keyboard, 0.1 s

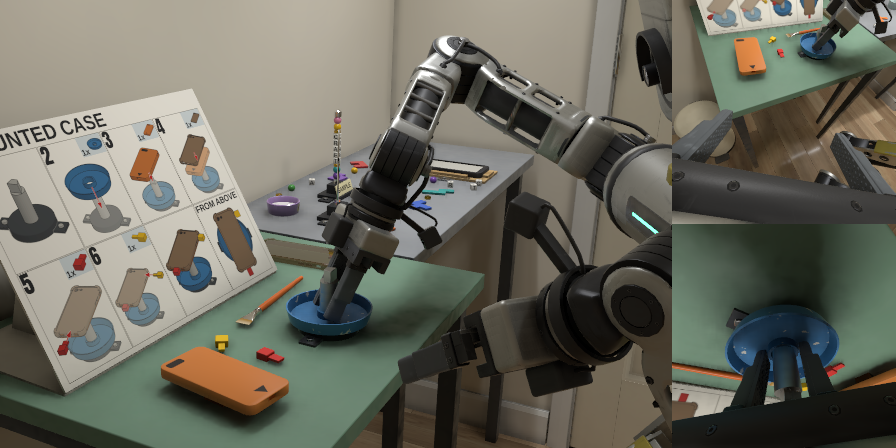R -2 432 956, -40 90 -14, 33 0 -95, 34. L 119 325 613, -44 60 67, 86 9 50, 110. Base. Camera 1265, 1 32 95, 100 -2 0

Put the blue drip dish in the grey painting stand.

R> z13 L> a14 f2 w10 k1 q2 l1 x4
